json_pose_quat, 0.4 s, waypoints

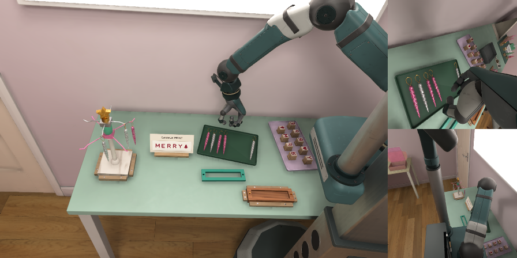R 271 434 112, -34 32 -88, 22 -89 -41, 6, tips 18 32 107, 18 62 108, 6 43 74. Base. Camera -490 537 872, 69 2 -72, 9 -99 6
{"arm": {"position": [0.271, 0.434, 0.112], "rotation": [0.192, -0.959, -0.143, 0.151], "gripper": 0.006, "thumb": [0.018, 0.032, 0.107], "index": [0.018, 0.062, 0.108], "middle": [0.006, 0.043, 0.074]}, "base": [0.000, 0.000, 0.000]}

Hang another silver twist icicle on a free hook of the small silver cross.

{"arm": {"position": [0.277, 0.360, 0.096], "rotation": [0.035, -0.978, 0.015, 0.205], "gripper": 0.007, "index": [0.018, 0.061, 0.108], "middle": [0.007, 0.044, 0.074]}}
